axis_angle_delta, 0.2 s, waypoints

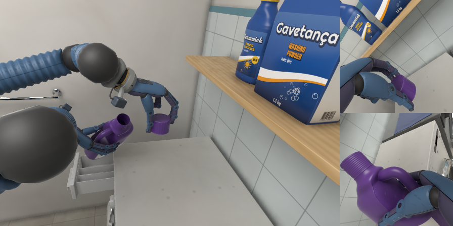R 623 232 187, 86 49 -13, 33 -74 -59, 84, tips 13 3 146, 22 101 143, 5 103 143, -11 104 138. L 766 -9 365, 24 7 -97, -94 -21 -25, 54, tips 15 -9 146, 24 -79 143, 5 -79 144, -10 -36 57. Camera 646 -496 675, 26 84 -48, 96 -25 8

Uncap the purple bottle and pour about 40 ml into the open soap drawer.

right position: -3.4 4.2 -1.0; rotation: 0.80 0.50 0.33 7.6; gripper: 6.9; thumb: 1.0 5.2 -0.3; index: -0.3 -4.2 -0.4; middle: 0.2 -2.2 -0.3; ring: 0.1 -1.2 0.0
left position: 0.0 0.0 0.0; rotation: 0.42 -0.26 -0.87 0.1; gripper: 3.9; thumb: 0.2 -4.8 -0.4; index: -0.4 3.3 -1.0; middle: 0.0 3.1 -1.2; ring: 0.0 0.1 0.0
